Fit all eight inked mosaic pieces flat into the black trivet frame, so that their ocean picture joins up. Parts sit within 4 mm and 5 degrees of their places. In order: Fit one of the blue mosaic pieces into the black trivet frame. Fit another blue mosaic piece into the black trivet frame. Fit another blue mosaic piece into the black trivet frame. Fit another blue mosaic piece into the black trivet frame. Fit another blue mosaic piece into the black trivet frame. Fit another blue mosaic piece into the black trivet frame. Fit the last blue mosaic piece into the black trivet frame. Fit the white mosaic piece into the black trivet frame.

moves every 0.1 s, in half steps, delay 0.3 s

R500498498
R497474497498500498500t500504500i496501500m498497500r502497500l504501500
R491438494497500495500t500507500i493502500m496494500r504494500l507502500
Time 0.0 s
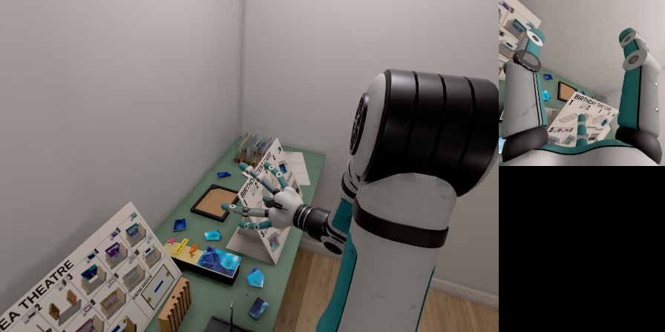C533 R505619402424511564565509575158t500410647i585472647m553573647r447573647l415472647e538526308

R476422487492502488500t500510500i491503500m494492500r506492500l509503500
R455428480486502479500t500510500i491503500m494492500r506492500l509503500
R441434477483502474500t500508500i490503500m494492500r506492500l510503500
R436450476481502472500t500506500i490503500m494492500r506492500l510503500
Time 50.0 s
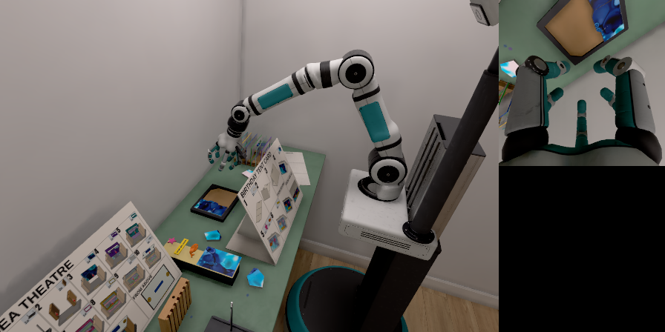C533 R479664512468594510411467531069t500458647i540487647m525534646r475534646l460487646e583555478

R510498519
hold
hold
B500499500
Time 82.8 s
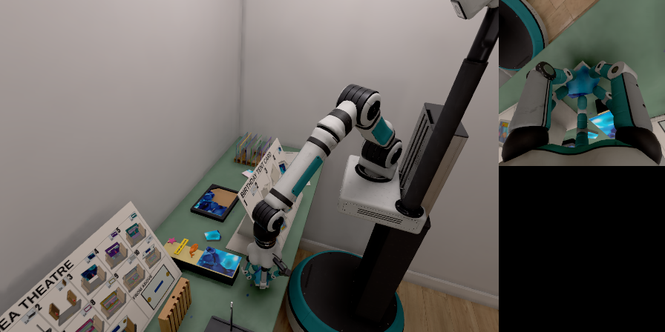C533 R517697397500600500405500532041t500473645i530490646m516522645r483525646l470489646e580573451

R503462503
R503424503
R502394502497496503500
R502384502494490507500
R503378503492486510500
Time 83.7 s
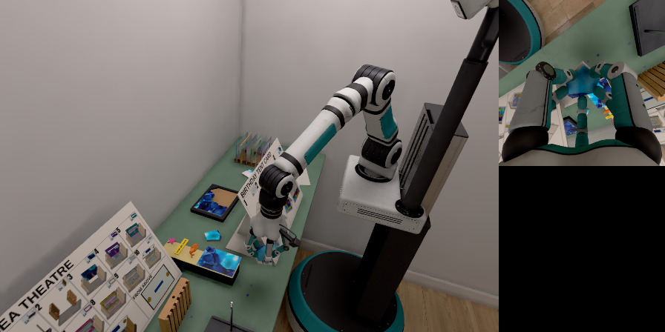C533 R518667398494600495403495525041t500473645i530490646m516522645r483525646l470489646e590561460

R489390541492480517500
R481402561496478518500
R473418580500476518500
R466438593503476517500
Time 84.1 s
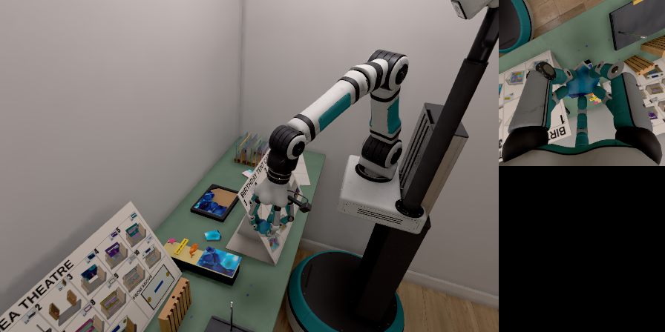C533 R516641401485598488402486512041t500473645i530490646m516522645r483525646l470489646e601552469

R464454603505476517500
R463468609509476516500
R462476611514476513500
R460486610516476512500
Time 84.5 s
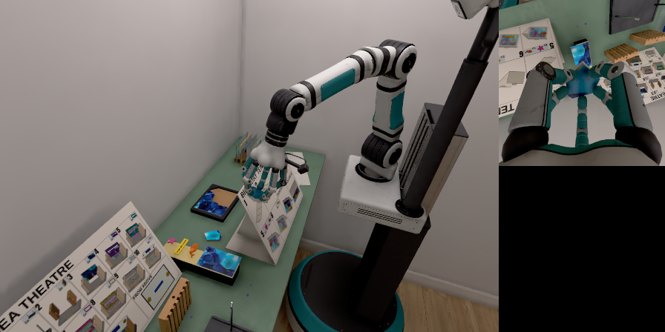C533 R510626418475595484404474494041t500473645i530490646m516522645r483525646l470489646e610547480

R458492612517476508500
R458496612517476506500
R460498612519476506500
R460500612519476506500
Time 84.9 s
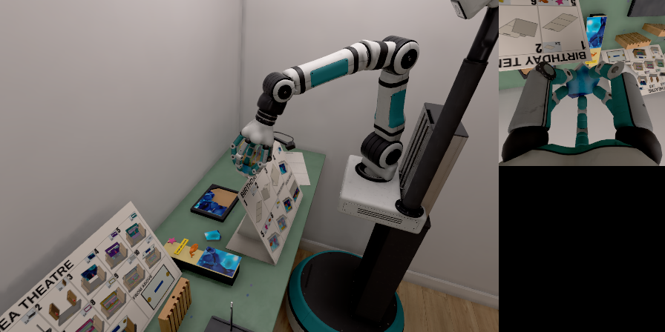C533 R501622442469594487410466474041t500473645i530490646m516522645r483525646l470489646e614545487

R460502612518476504500
R460510612518476500500
R460516610517476495500
R459526608516478493500
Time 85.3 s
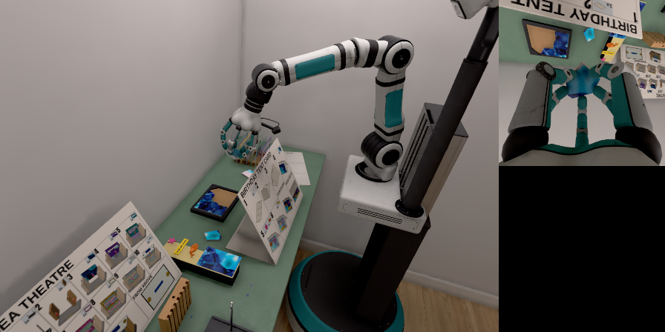C533 R491621466467594493418468453041t500473645i530490646m516522645r483525646l470489646e611546489

R460538604514478491500
R463556596513478486500
R470570586511478486500
R476588564507480485500
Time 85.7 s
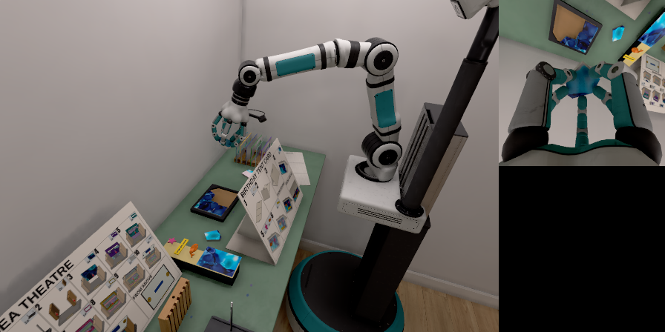C533 R482626490472596498426477436041t500473645i530490646m516522645r483525646l470489646e602548492

R484602546505480485500
R493612525503482484500
R498616510501484484500
R500616502501486486500
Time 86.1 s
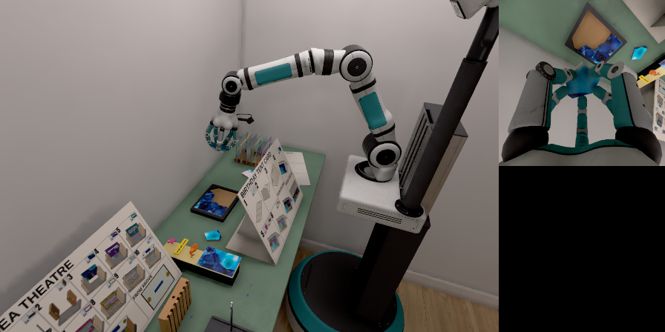C533 R475644506483599501436490424041t500473645i530490646m516522645r483525646l470489646e587555497

R502616500501486488500
R502616500498490489500
R502612500500496492500
R502596500
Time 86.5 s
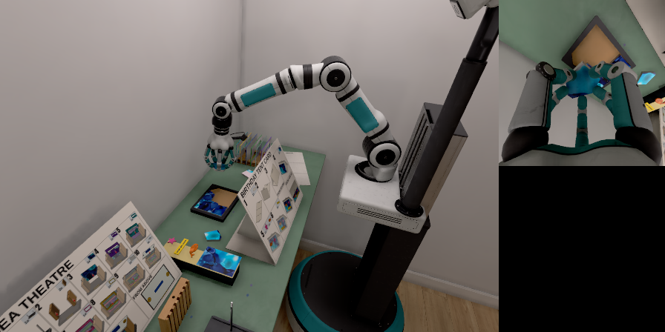C533 R475669508495600501445498416041t500473645i530490646m516522645r483525646l470489646e573565499

R502572498500500500500
R504538501
hold
hold
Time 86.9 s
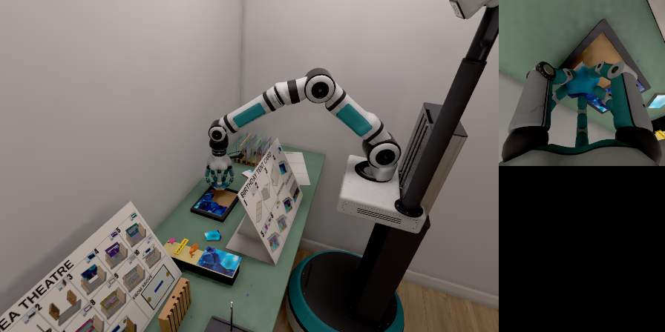C533 R475692508500600500448500415041t500473645i530490646m516522645r483525646l470489646e563576500

hold
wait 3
R502502500
R502508500
R502512500
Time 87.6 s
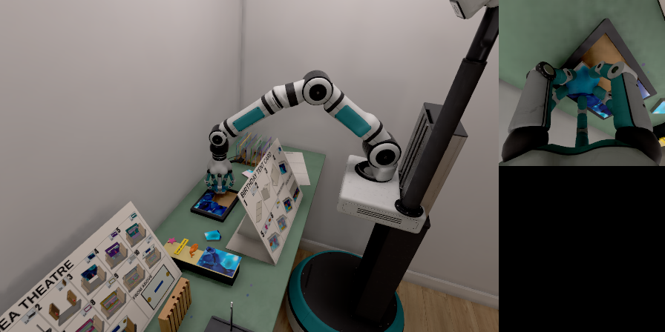C533 R475695508500600500448500415041t500473645i530490646m516522645r483525646l470489646e561578500

R502512500
R502508500
R500506500
R497502503
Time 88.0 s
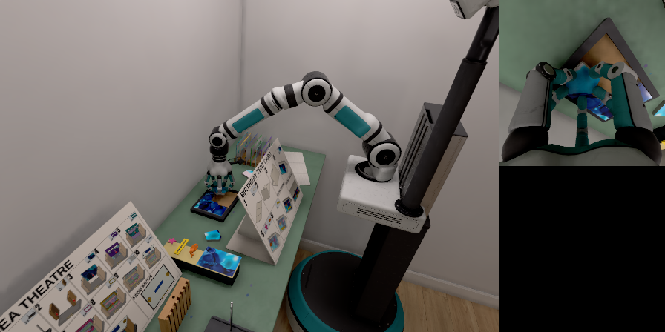C533 R475698508500600500448500415041t500473645i530490646m516522645r483525646l470489646e560579500

R494500507
R494498507
R495498505
R497496503
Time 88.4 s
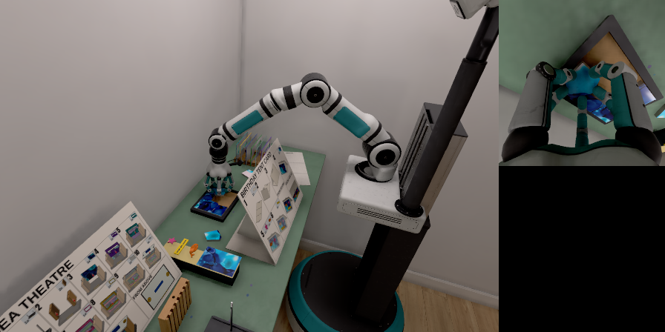C533 R474699508500600500448500415041t500473645i530490646m516522645r483525646l470489646e559580500

hold
hold
Rl510505496
Rt500500499i495502497m499499498r502495497l505503497
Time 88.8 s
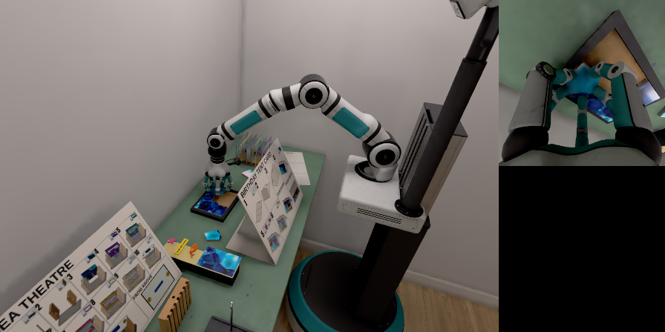C533 R473699509500600500448500415041t500473645i530490646m516522645r483525646l470489646e558581501

Rt500490502i505499500m505507501r496504500l495500500
Rt500484502i511497500m509513501r492510500l488498500
Rt500485502i513496501m509513502r491511501l487497501
Ri509497501l491497501
Rr497503500
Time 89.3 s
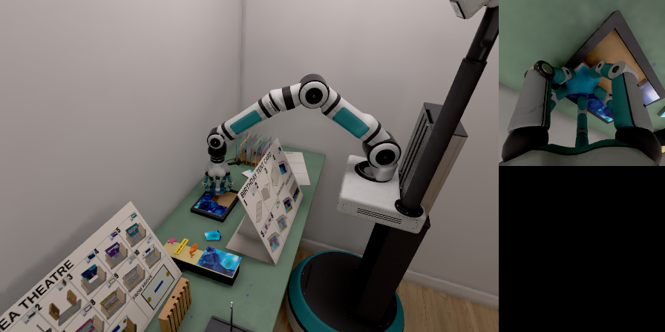C533 R473699509500600500448500415048t500468646i532490646m518525645r481526646l469489646e558581501

Rr499501500
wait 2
R502496500
R502492500
R502480500
R503452503499498504500
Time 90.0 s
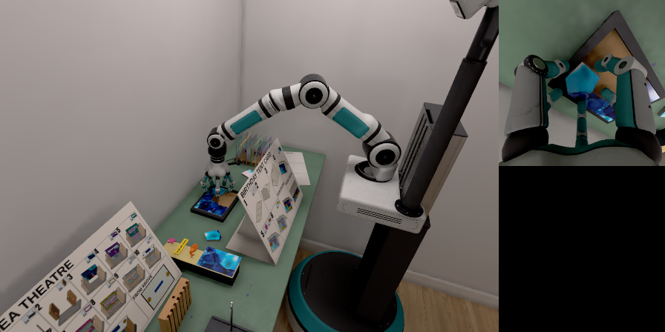C533 R473699509500600500448500415072t500456647i542486647m526535647r474536646l458486647e558581501

R507424504500498508500
R526406514503500517500
R550406527503500525500
R579430543504498528500
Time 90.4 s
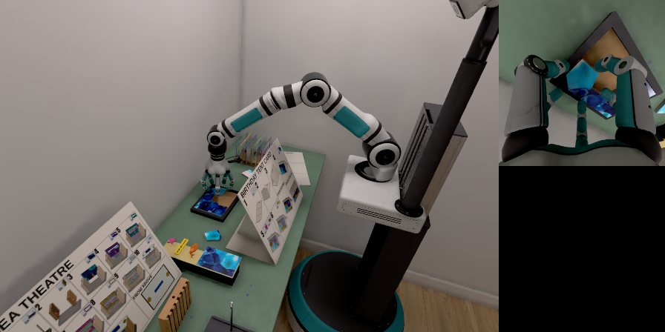C533 R473695509499600500448500414072t500456647i542486647m526535647r474536646l458486647e560579501

R599462554506498528500
R606486557510498522500
R610496560509498514500
R610502562505500497500
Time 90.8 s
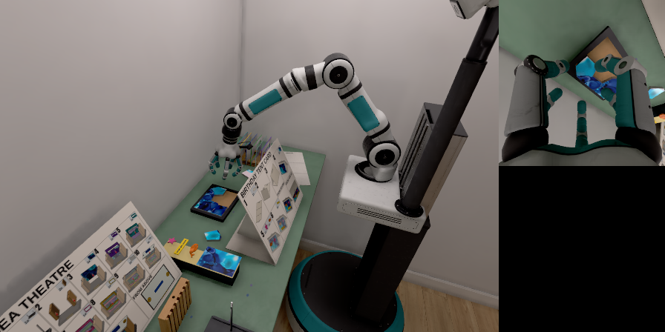C533 R482677515483598502450493414072t500456647i542486647m526535647r474536646l457486647e579561501

R607504564500500482500
R603516563496498471500
R597534562494498468500
R579564553494498472500
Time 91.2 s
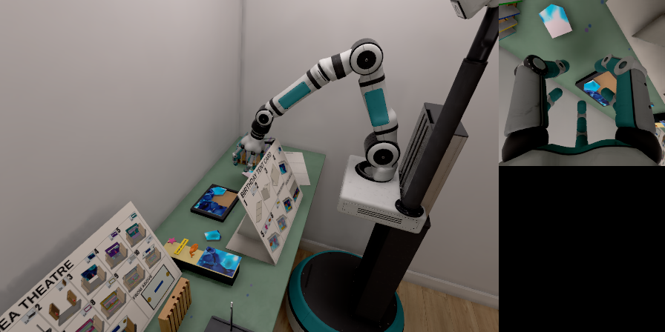C533 R505675527472596507451492413072t500456647i542486647m526535647r474536646l457486647e598550502

R558588543493498476500
R536588532494500482500
R522572521
R514540511
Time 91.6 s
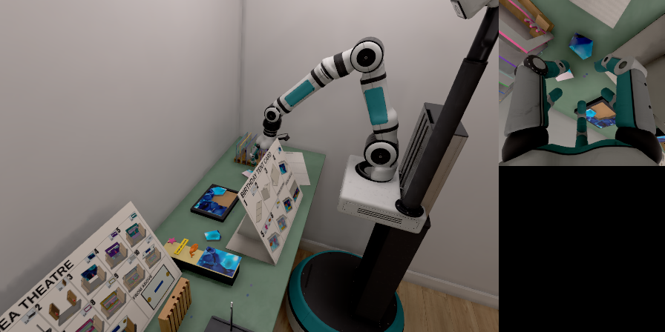C533 R525683540491600503452499412072t500456647i542486647m526535647r474536646l457486647e598551508

R507512504
R502498500500500500500
hold
hold
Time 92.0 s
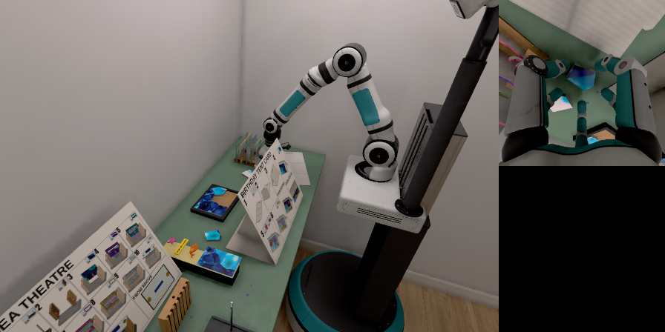C533 R531698545499600500452500412072t500456647i542486647m526535647r474536646l457486647e589557515

hold
hold
R500508500500498500500t500504500i497501500m498497500r502498500l503501500
R500518502t500505500i495502500m497496500r503496500l505502500
R500520502t500505500m497496500l505502500
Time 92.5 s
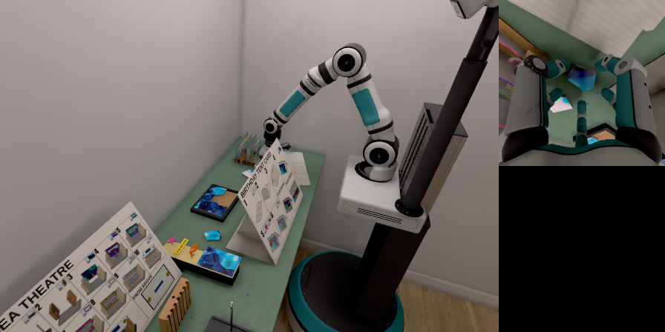C533 R531698545500600500452500412072t500456647i542486647m526535647r474536646l457486647e589557515

R502518502t500505500i495501500m497496500r503496500l505502500
R502512500t500505500i495501500m497496500r503496500l505502500
R502508500t500505500i495501500m497496500r503496500l505501500
Rt500505500i495502500m497496500r503496500l505501500
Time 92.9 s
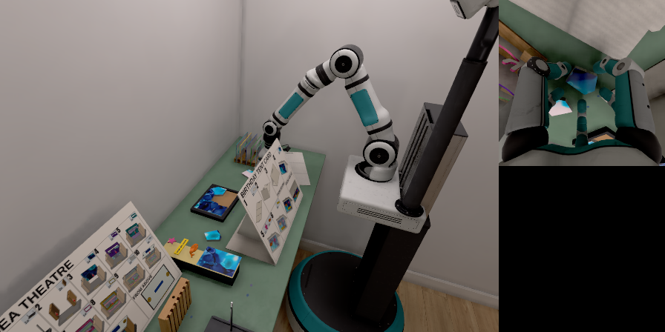C533 R530701545500600500453500412064t500460647i539488647m524532647r476533646l461488647e587559516

Rt500505500i495502500m497496500r503496500l505501500
Rt500505500i495502500m499500500r503496500l505502500
Rt500500499i495502500r499500500l505502500
Ri495502500r500501500l505502500
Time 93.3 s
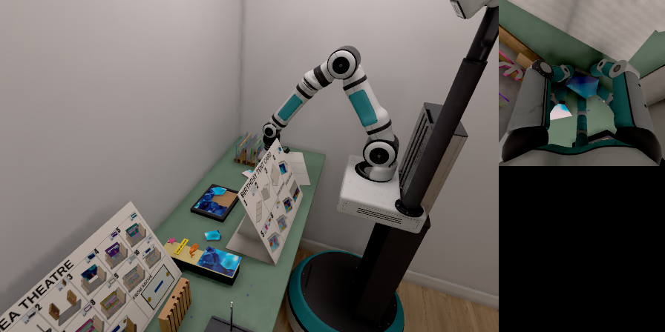C533 R530704545500600500453500412053t500467647i533489647m520528647r479529646l467489647e585560517

Ri495502500l505502500
Ri499500500m500499500l506502500
Rt500503500i495501498m497495499r503496499l505501498
Rt500506499i492503496m494492497r506493497l508502496
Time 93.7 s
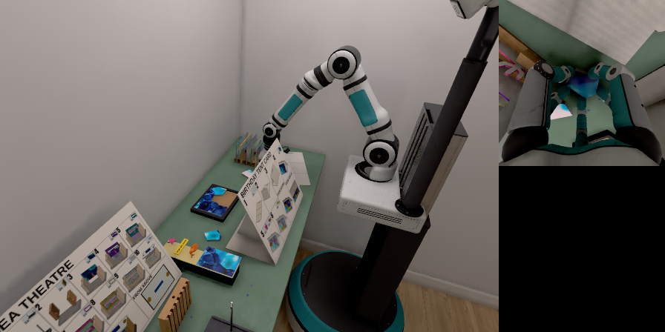C533 R530704545500600500453500412052t500467646i528491647m520528647r480527647l473491647e585560517

Rr505493497
Rr504495498
hold
Rt500502499i493502498m496495498r505496498l507502497
Rt500503498i492503497m495493497r506495497l508502496
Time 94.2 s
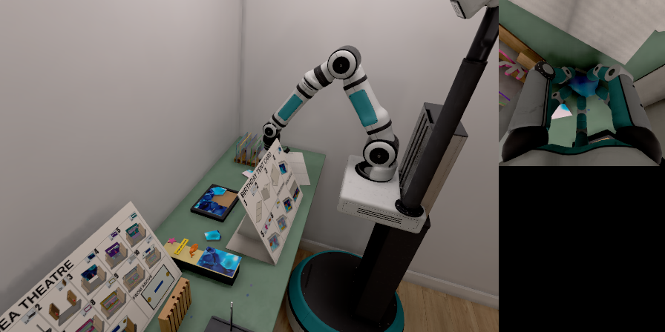C533 R530703545500600500453500412046t500470646i525492646m519526646r481524646l476493646e586560517

Rt500503498i491503496m494492496r506494496l509502495
Rt500503499i490504495r507493496l510503495
Rt500503499
Rm494492496
hold
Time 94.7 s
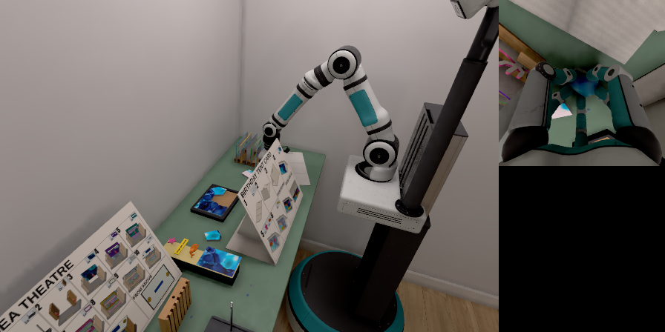C533 R530703545500600500453500412042t500473644i524492646m518524646r481523645l476493646e585560517

hold
hold
R504500501
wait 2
R502498498
R502496498
R504492501
R504488501
